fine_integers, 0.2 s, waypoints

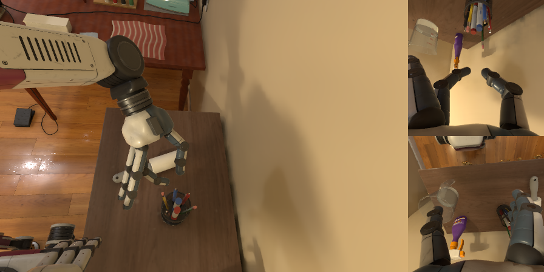R 457 58 237, 0 0 -100, 0 100 0, 126, tips 0 -75 145, 23 74 147, 0 74 147, -23 74 147. L 613 247 265, 43 -64 -64, 82 57 -1, 19, tips 0 19 144, 23 -101 131, 0 -18 147, -23 -101 131. Camera 590 111 683, 21 47 -86, 98 -8 19
45658,5762,23656,0,31414,4,12610,0,-7530,14509,2303,7362,14675,0,7362,14675,-2303,7362,14675,61343,24736,26535,10740,20520,-5120,1902,0,1922,14436,2303,-10085,13080,0,-1751,14650,-2303,-10077,13088

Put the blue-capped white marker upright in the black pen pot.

done
